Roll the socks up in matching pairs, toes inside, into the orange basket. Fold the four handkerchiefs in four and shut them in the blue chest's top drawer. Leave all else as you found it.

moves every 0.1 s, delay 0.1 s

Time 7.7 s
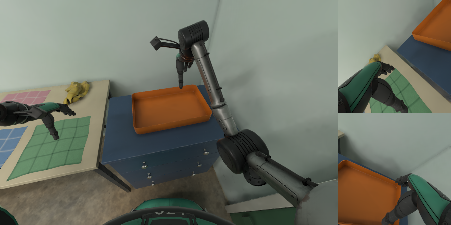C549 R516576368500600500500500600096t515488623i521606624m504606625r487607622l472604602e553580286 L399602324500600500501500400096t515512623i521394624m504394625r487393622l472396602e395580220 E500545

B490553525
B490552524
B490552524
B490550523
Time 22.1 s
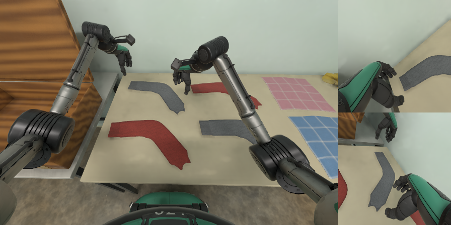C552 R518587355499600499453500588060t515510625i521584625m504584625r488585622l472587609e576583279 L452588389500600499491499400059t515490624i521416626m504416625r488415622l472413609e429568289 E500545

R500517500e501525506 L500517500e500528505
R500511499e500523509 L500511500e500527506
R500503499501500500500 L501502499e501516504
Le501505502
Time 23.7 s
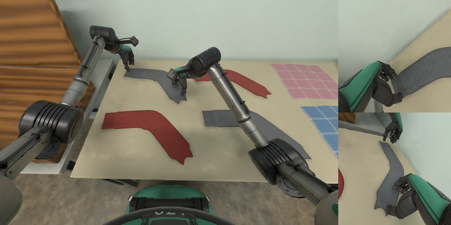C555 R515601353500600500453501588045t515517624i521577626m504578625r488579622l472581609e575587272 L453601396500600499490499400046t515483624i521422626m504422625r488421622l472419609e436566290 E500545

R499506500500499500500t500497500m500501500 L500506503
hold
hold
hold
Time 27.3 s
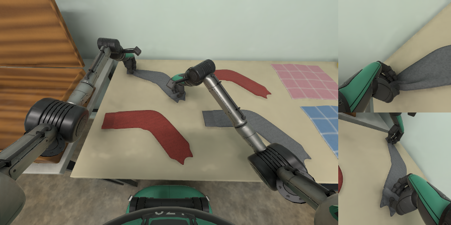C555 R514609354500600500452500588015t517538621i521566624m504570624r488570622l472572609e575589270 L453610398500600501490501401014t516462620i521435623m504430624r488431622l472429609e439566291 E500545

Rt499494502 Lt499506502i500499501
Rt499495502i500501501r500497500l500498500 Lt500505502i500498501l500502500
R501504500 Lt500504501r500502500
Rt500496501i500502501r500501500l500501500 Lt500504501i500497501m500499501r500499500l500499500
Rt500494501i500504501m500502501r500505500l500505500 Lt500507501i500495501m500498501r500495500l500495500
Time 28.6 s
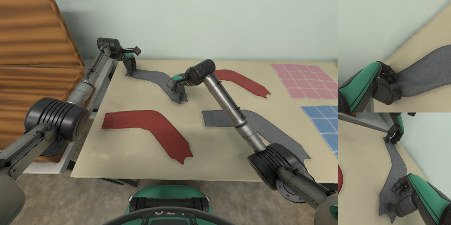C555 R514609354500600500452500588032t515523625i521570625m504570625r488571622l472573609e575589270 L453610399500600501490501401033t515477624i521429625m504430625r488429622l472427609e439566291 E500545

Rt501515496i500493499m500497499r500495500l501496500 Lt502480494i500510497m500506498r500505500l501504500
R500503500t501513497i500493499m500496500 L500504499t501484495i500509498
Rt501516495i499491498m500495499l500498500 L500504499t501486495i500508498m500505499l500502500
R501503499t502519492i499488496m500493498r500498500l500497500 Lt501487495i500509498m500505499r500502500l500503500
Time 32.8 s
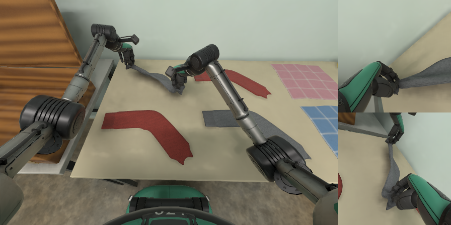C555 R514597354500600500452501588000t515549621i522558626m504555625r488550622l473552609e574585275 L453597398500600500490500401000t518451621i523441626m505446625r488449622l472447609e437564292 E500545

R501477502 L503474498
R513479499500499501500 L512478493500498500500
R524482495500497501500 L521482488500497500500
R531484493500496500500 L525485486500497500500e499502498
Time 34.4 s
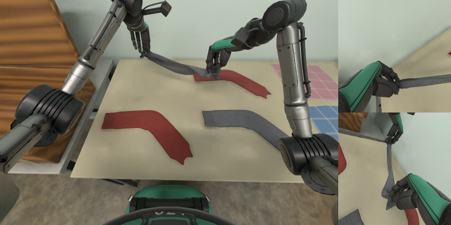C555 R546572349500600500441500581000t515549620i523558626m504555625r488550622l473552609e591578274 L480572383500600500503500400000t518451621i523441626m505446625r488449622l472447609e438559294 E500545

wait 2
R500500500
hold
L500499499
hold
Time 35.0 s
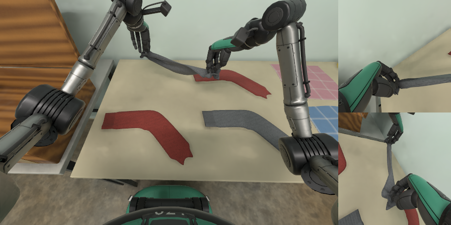C555 R546572349500600500441500581000t515549620i523558626m504555625r488550622l473552609e591578274 L480572383500600500503500400000t518451621i523441626m505446625r488449622l472447609e438559294 E500545

hold
L500500500
B498496500
B496490500
B492483500
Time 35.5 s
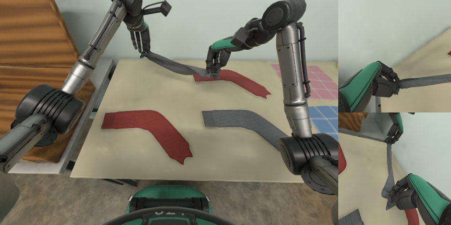C555 R546572349500600500441501581000t515549620i523558626m504555625r488550622l473552609e591578274 L480572383500600499503499400000t518451621i523441626m505446625r488449622l472447609e438559294 E500545

B489477500
B486471500
B484466499
B481461499
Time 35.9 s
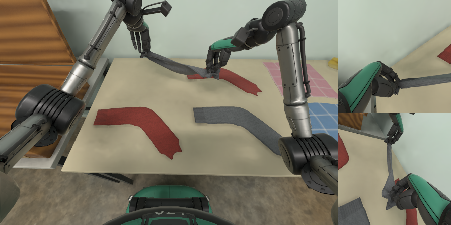C555 R546572349500600500441500581000t515549620i523558626m504555625r488550622l473552609e589578275 L480572383500600500503500400000t518451621i523441626m505446625r488449622l472447609e437559295 E500545

B480457500
B478453500
B477450499
B476449499
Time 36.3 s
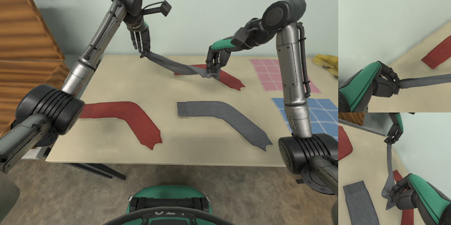C555 R546572349500600500441500581000t515549620i523558626m504555625r488550622l473552609e588578275 L480572383500600500503500400000t518451621i523441626m505446625r488449622l472447609e436559295 E500545

B475449500
B475449500
B476449499
B478452499
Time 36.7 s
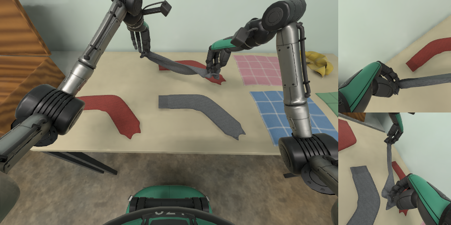C555 R546572349500600500441500581000t515549620i523558626m504555625r488550622l473552609e588578276 L480572383500600500503500400000t518451621i523441626m505446625r488449622l472447609e435559295 E500545

B479455500
B481459500
B482463500
B485468499
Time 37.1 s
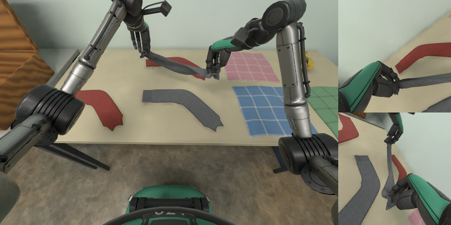C555 R546572349500600500441500581000t515549620i523558626m504555625r488550622l473552609e591578274 L480572383500600500503500400000t518451621i523441626m505446625r488449622l472447609e438559294 E500545

B488474499
B491481500
B494487500
hold
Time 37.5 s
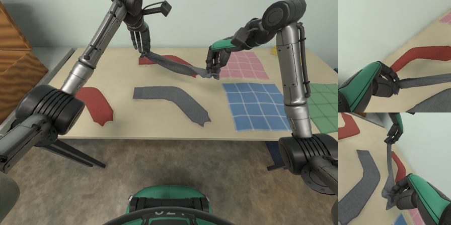C555 R545572349500600500441500581000t515549620i523558626m504555625r488550622l473552609e590578274 L480572383499600500503500400000t518451621i523441626m505446625r488449622l472447609e437559294 E500545

hold
hold
hold
hold
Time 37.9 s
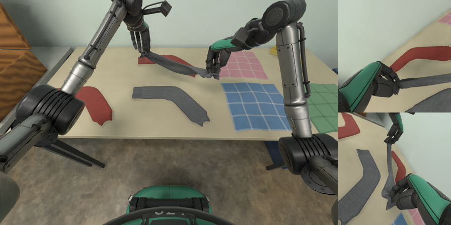C555 R546572349500600500441500581000t515549620i523558626m504555625r488550622l473552609e591578274 L480572383500600500503500400000t518451621i523441626m505446625r488449622l472447609e438559294 E500545

hold
hold
hold
hold
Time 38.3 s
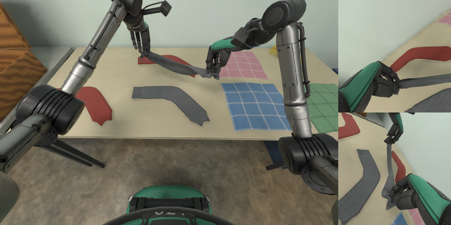C555 R546572349500600500441500581000t515549620i523558626m504555625r488550622l473552609e591578274 L480572383500600500503500400000t518451621i523441626m505446625r488449622l472447609e438559294 E500545

hold
hold
R500506500 L501506499
R499512501 L501513499
R498516501500499500500 L501516499
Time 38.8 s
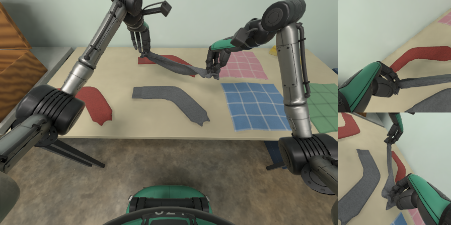C555 R546572349500600500441500581000t515549620i523558626m504555625r488550622l473552609e591578274 L480572383500600500503500400000t518451621i523441626m505446625r488449622l472447609e438560294 E500545

R498515501 L501516500
R499515501 L502516499
R499515500 L501515498
R498515497 L500515496
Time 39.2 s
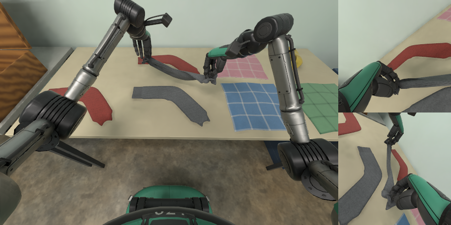C555 R545579350500600500441500580000t515549620i523558626m504555625r488550622l473552609e591581271 L480579383500600500503500400000t518451621i523441626m505446625r488449622l472447609e438563292 E500545

R497514494 L497515494
R496515492 L496514492
R495514491 L495514491
R495513490 L495513490
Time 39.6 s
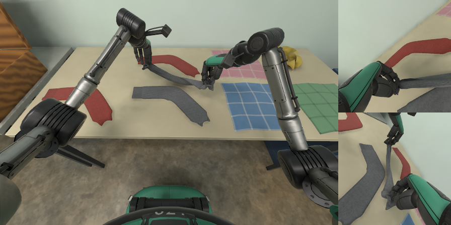C555 R544586348500600500441500580000t515549621i523558626m504555625r488550622l473552609e591584267 L480586380500600500503500400000t518451621i523441626m505446625r488449622l472447609e436567289 E500545

R495512489 L495512490
R495511489 L495511490
R494511489 L495512489
R494512489 L494511489
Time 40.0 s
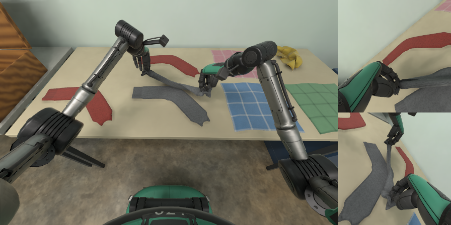C555 R542591343500600500441500580000t515549621i523558626m504555625r488550622l473552609e592587262 L478592376500600500503500400000t518451621i523441626m505446625r488449622l472447609e433572286 E500545

R494511490 L494511489
R495510490 L495510490
R495509489 L495509490
R495508489 L495509489
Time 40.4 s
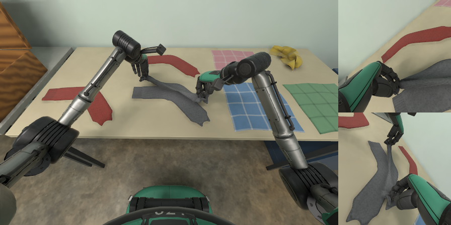C555 R539596339500600500441500580000t515549621i523558626m504555625r488550622l473552609e592589258 L475596372500600500503500400000t518451621i523441626m505446625r488449622l472447609e429575281 E500545

R494508489 L494508489
R494508489 L494508489
R494509489 L495509489
R494509488 L494509488
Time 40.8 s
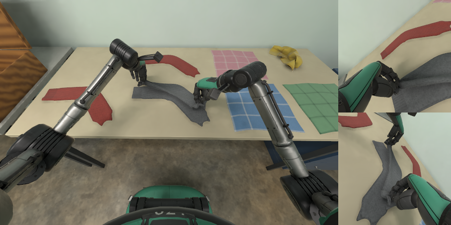C555 R537600335500600500441500581000t515549621i523558626m504555625r488550622l473552609e593591254 L473600367500600500503500400000t518451621i523441626m505446625r488449622l472447609e426578277 E500545

R494509488 L494509487
R493509487 L493509487
R494509487 L494508488
R496505492500499500500 L496505492
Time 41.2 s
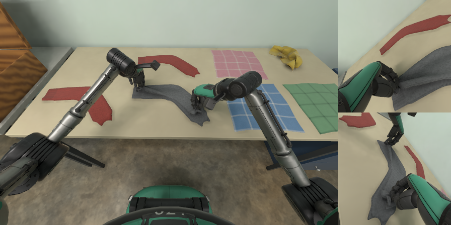C555 R534604330500600500441500581000t515549621i523558626m504555625r488550622l473552609e593593249 L470604362500600500503500400000t518451621i523441626m505446625r488449622l472447609e422581273 E500545

hold
hold
R500500500
hold
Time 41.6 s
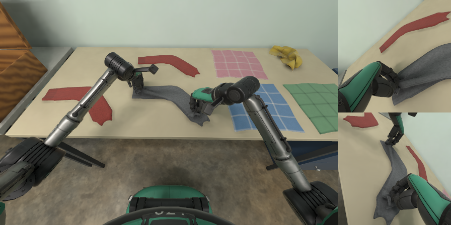C555 R533605328500600500440500580000t515549620i523558626m504555625r488550622l473552609e593593247 L469605360500600500503500400000t518451621i523441626m505446625r488449622l472447609e420582271 E500545

R500501499 L500501500500500499500
R500503499 L500503500
R500504500 L500505500
R501504500 L501505500
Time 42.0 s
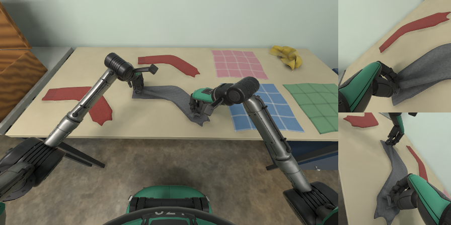C555 R533606327500600500440500580000t515549620i523558626m504555625r488550622l473552609e593593247 L469606360500600500503500400000t518451621i523441626m505446625r488449622l472447609e420582270 E500545

R501504500 L501505500500501500500
R501503500 L501504500
R500502499
L500501499
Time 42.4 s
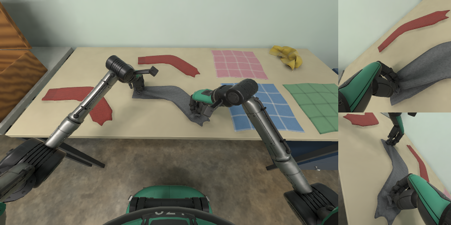C555 R534607328500600500440500580000t515549620i523558626m504555625r488550622l473552609e593593246 L470608361500600500502500400000t518451621i523441626m505446625r488449622l472447609e420582270 E500545

hold
hold
hold
Rt505526483i497478489m501492495r500502500l499503500 Lt502474484i497523490m500508496r499498500l500498500
R501500499t502504497i498494496m500504499r499513501l497511501 Lt499496497i498507496m499495499r499487501l497489501
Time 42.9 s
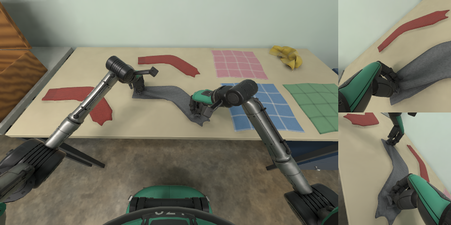C555 R534608327500600500440500580000t515549620i523558626m504555625r488550622l473552609e593593246 L470608360500600500502500400000t518451621i523441626m505446625r488449622l472447609e420582270 E500545

R502500498t500476504i498514500m500518501r499523501l499523501 L500501500t498524503i500488499m499485500r500476501l499478501
R502500498t500466504i499520499m500522501r500525500l501523500 Lt499534504i502482499m500480501r501481500l501476500
R501500498t500465504i499520500m500519501r501516499 Lt499536503i501480500m500481501r501485499l502485499
R501499498t500483501i500510500m500508500l502508499 Lt499520501i501485500l502493499
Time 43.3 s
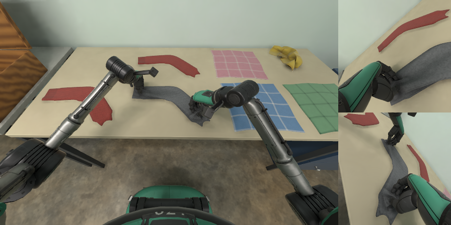C555 R534608327500600500440500580024t516531624i521569625m504571625r487572623l471573610e594593245 L470608360500600500502500400023t515470623i521431625m504432625r487428623l471426611e420583270 E500545

R501499498500501500500t500495500i500502500 Lt500505500i500496500
R501500498t500501500 Lt500498500i500502500m500499500
R502500498
L500500500500499500500t500498500
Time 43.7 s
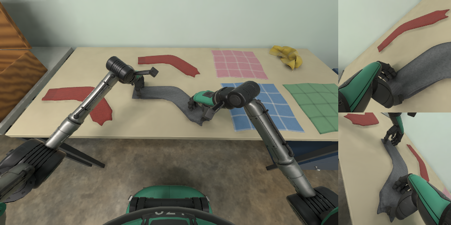C555 R534608326500600500441500581049t515515624i521579625m504579625r488579622l473581609e594593244 L470609360500600500502500400051t515487624i521419625m504421625r488421622l473420610e420583270 E500545

R502500498
hold
R501500498
R501499498
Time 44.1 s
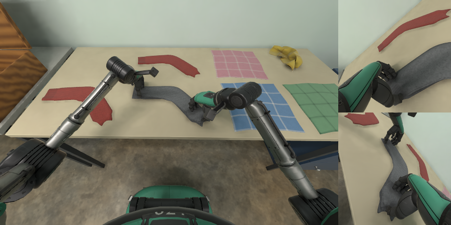C555 R535608325500600500441500581048t515515625i521579625m504579625r488579622l473581609e595593243 L470609360500600500503500400049t515485624i521421625m504421625r488421622l473419610e421583270 E500545

R502499498
R502500498 L499500500
R501500498
R501500498 L500500500
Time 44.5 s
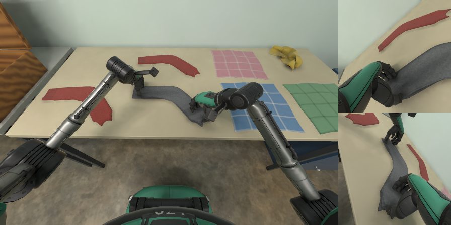C555 R536608325500600500441500581048t515515625i521579625m504579625r488579622l473581609e595593243 L470609360500600500503500400049t515485624i521421625m504421625r488421622l473419610e421583270 E500545

hold
hold
hold
R500493499 L500492500e497496503
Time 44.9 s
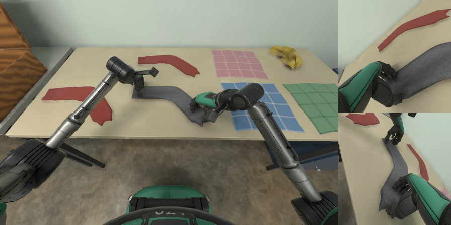C555 R536608324500600500441500581048t515515625i521579625m504579625r488579622l473581609e596593242 L469609360500600500503500400049t515485624i521421625m504421625r488421622l473419610e421583270 E500545

R500486499 L500484500
R500482500500499499500 L500480500
R500482501e496499511 L499481500
R501483507 L496481506
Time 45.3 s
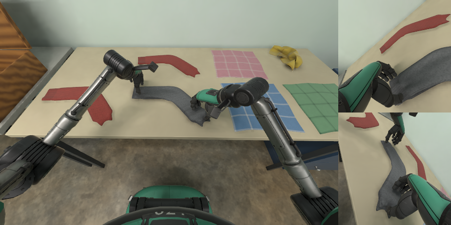C555 R536602324501600500440500580048t515515625i521578625m504579625r488579622l473581609e596592244 L470603360500600500503500400048t515485624i521421625m504421625r488421622l473419610e420581271 E500545

R503483513 L492482511
R505483517 L491484514
R505483518 L491484514
R505483518 L491483514
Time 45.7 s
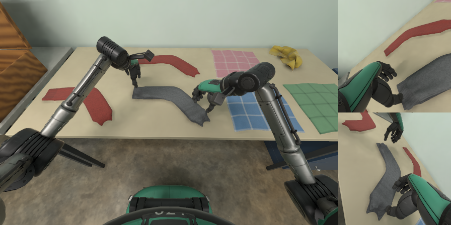C555 R538595329501600500440501580048t515515625i521578625m504579625r488579622l473581609e594591251 L466595365500600500503500400048t515485624i521421625m504421625r488421622l473419610e420578275 E500545

R505483518 L491483514
R504483517 L490483514
R504483517 L490483514
R505483518 L490483514
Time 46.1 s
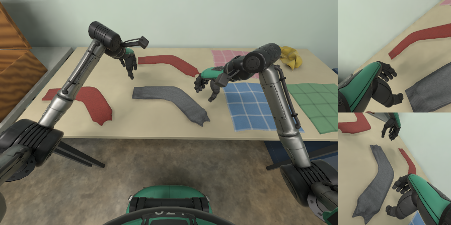C555 R540588337501600500440501580048t515515625i521578625m504579625r488579622l473581609e593588260 L462589371501600500503500400048t515485624i521421625m504421625r488421622l473419610e421573279 E500545

R505484516 L491484513
R503490510 L495489508
hold
L500499500
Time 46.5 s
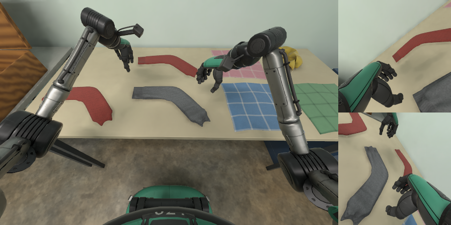C555 R541583342501600500440501580048t515515625i521578625m504579625r488579622l473581609e592584266 L460583375501600500503500400048t515485624i521421625m504421625r488421622l473419610e422569283 E500545

hold
L500500500
B504499500
B510499500
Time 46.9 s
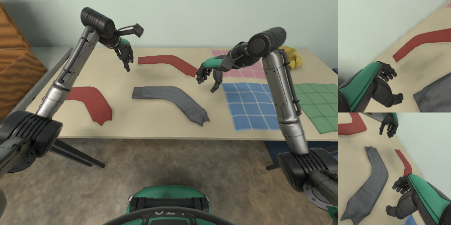C555 R541583342501600500440501580048t515515625i521578625m504579625r488579622l473581609e592584266 L460583375501600500503500400048t515485624i521421625m504421625r488421622l473419610e422569283 E500545

B518498500
B524498500
B530497500
B533497500
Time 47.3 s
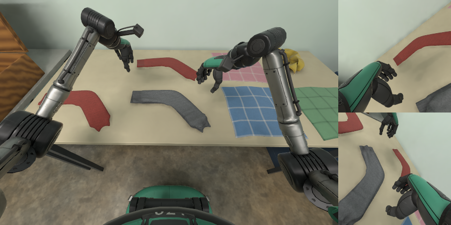C555 R541583342501600500440501580048t515515625i521578625m504579625r488579622l473581609e592584265 L460583375500600500503500400048t515485624i521421625m504421625r488421622l473419610e422569282 E500545

B535497500
B535497500
B534496500
B530497500
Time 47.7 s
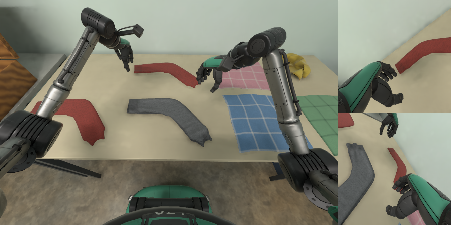C555 R541583342501600500440501580048t515515625i521578625m504579625r488579622l473581609e592584264 L460583375501600500503500400048t515485624i521421625m504421625r488421622l473419610e422569281 E500545

B525498500
B519498500
B512499500
hold
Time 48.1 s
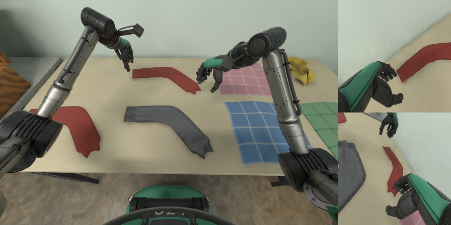C555 R541583342501600500440501580048t515515625i521578625m504579625r488579622l473581609e592584265 L460583375501600500503500400048t515485624i521421625m504421625r488421622l473419610e422569282 E500545

hold
hold
hold
hold
